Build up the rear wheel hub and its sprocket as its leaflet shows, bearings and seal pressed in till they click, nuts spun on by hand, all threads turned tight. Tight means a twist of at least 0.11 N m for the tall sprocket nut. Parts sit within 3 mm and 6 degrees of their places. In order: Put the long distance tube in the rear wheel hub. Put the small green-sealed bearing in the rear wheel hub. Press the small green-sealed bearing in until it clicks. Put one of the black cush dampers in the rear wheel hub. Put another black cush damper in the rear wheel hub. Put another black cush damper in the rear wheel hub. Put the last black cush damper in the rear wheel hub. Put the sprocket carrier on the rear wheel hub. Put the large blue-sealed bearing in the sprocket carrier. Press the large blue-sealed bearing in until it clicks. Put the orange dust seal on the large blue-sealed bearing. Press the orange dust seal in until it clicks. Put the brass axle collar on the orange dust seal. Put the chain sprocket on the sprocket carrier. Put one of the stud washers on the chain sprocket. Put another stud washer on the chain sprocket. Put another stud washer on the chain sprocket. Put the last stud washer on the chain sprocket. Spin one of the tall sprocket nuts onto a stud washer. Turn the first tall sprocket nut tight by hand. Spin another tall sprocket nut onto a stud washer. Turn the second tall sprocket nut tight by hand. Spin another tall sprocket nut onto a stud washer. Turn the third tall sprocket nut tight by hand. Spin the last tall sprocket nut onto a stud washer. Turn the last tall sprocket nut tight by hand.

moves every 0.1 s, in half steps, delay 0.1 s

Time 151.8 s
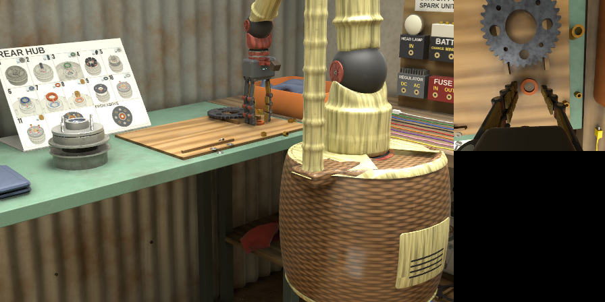C516 R517611726500600500580500560055e549470656

R500472500500546500500
R499472504500554500500
R498486506500550500500
R498494506500532500500
hold
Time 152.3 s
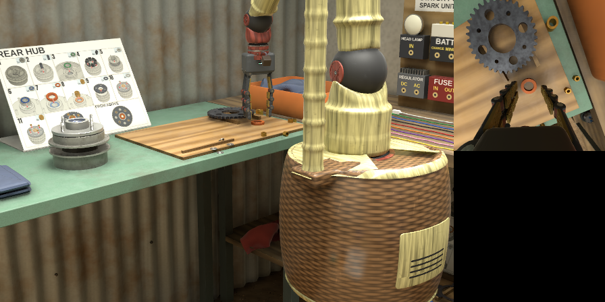C516 R517607727500600500597500526055e549469655

hold
hold
R500506497
R498516499
R500520500
